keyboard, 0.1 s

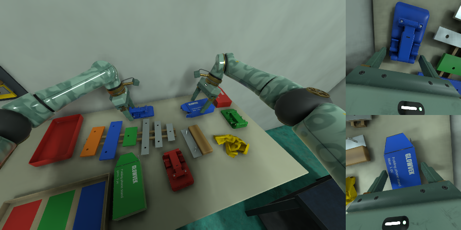R 126 374 451, -39 91 -13, -32 0 95, 90. L -207 396 419, 20 98 4, 19 0 -98, 88. Base. Camera 1236, 0 71 71, 100 0 0

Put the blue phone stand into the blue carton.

R> f1 L> f1
